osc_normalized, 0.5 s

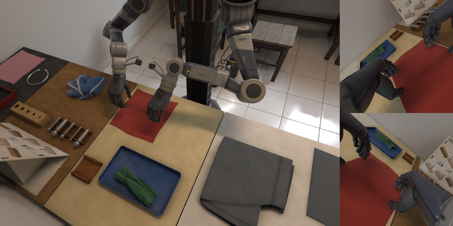R 418 -171 60, 1 11 -99, 99 15 3, 46, tips 15 16 124, 21 77 126, 4 77 125, -13 77 122, -28 79 109. L 423 0 62, 0 -11 -99, -98 20 -2, 45, tips 15 -17 124, 21 -77 125, 4 -77 125, -12 -78 122, -28 -79 109. Base. Camera 851 358 800, -49 -33 -81, -45 89 -9

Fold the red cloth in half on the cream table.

[0.004, -0.004, -0.184, -0.012, 0.018, 0.001, 0.05, 0.000, 0.000, 0.000, 0.000, 0.000, 0.000, 0.000, 0.000, 0.000, 0.000, 0.000, 0.000, 0.000, 0.000, 0.000, -0.008, -0.008, -0.195, 0.000, 0.000, 0.000, 0.07, 0.000, 0.000, 0.000, 0.000, 0.000, 0.000, 0.000, 0.000, 0.000, 0.000, 0.000, 0.000, 0.000, 0.000, 0.000, 0.000, 0.000, 0.000]
